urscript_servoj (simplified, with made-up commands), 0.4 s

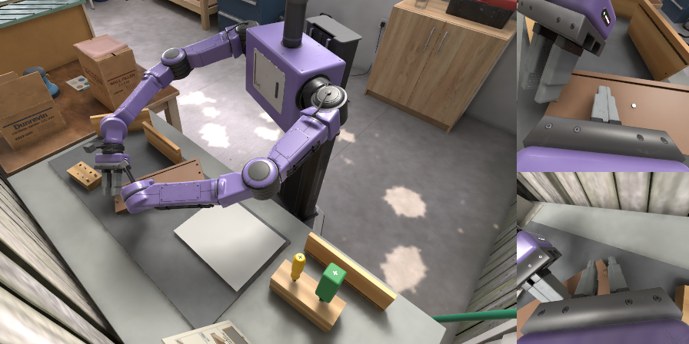R joints 78 14 85 49 115 40 -50, 705 20 836, 36 70 -62, 81 -57 -17, 22. L joints 71 22 98 53 106 74 -102, 616 24 823, -6 -77 -64, -100 8 0, 0. Torso joints 696. Base. Camera 614 773 1624, -35 -58 -74, -87 48 4
right: servoj([1.3542, 0.2523, 1.4835, 0.8563, 2.0146, 0.6941, -0.8670])
right: rq_move(195)
left: servoj([1.2333, 0.3878, 1.7066, 0.9292, 1.8414, 1.2960, -1.7739])
left: rq_move(255)
set_torso([0.696])
set_base([0.000, 0.000, 0.0000])

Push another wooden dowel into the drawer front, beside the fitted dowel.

right: servoj([1.3269, 0.2223, 1.4811, 0.8186, 2.0087, 0.6695, -0.8675])
left: servoj([1.2305, 0.3814, 1.7041, 0.9194, 1.8383, 1.2915, -1.7769])
set_base([0.000, 0.000, -0.0003])
